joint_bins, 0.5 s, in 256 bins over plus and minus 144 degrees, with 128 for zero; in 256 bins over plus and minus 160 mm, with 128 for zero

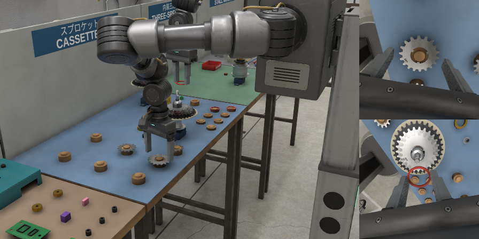R joints 109 1 -107 102 -70 15 115, 461 -13 219, -1 0 -100, 97 -25 -1, 40. L joints 91 32 -123 118 -61 -14 68, 416 235 46, 0 0 -100, 97 -25 0, 89. Torso joints 825. Base. Camera -190 1253 648, 43 -82 -38, -89 -46 0

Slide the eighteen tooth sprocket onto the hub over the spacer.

127 126 127 125 129 128 127 1 128 128 128 128 128 128 128 206 128 128 128 128
